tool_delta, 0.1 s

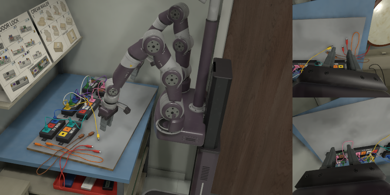R -23 867 1718, -24 97 7, -27 0 -96, 36. L -141 904 1248, -15 99 8, -48 0 -88, 36. Base. Camera 1074, 3 51 86, 100 -6 0

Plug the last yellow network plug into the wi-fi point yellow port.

R500500500 L488490514503503516500 B500500500
